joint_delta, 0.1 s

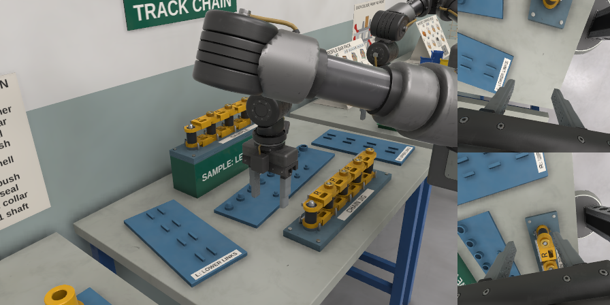R joints 116 44 -117 133 -71 7 87, 407 -288 198, 1 1 -100, -100 3 -1, 64. L joints 118 47 -119 132 -72 8 80, 408 309 203, 0 0 -100, -100 3 0, 64. Torso joints 805. Base. Camera -21 951 667, 58 -70 -42, -78 -63 -4

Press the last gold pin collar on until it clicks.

R511532493491486510456500 L500501499498500500497500 B500500500
